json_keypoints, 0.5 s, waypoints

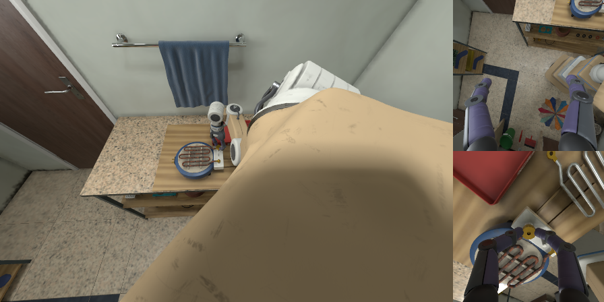R 322 -481 126, 0 0 -100, -94 34 0, 17, tips 0 -16 145, 0 17 146. L 300 274 593, 38 -20 -90, -71 -69 -15, 126, tips 0 75 146, 0 -74 147. Base. Head -63 55. Camera 71 -65 787, 25 -51 -82, -89 -46 2
{"right": {"points": [322.7, -481.2, 245.6, 339.8, -487.5, 125.6, 305.1, -474.9, 125.7], "thumb": [0.0, -16.3, 145.1], "index": [0.0, 17.2, 145.7]}, "left": {"points": [254.2, 298.2, 701.2, 248.4, 224.1, 582.0, 352.0, 324.8, 603.9], "thumb": [0.0, 74.6, 146.0], "index": [0.0, -74.1, 146.5]}, "base": [0.0, 0.0, 0.000], "head": [-1.098, 0.962]}

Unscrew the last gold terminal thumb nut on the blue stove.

{"right": {"points": [322.6, -480.8, 246.5, 345.5, -489.2, 126.5, 299.1, -472.4, 126.6], "thumb": [0.0, -22.6, 145.6], "index": [0.0, 23.0, 146.2]}, "left": {"points": [253.9, 299.1, 701.1, 248.0, 224.2, 582.3, 351.6, 325.0, 603.5]}, "base": [0.1, -0.1, 0.001], "head": [-1.096, 0.961]}
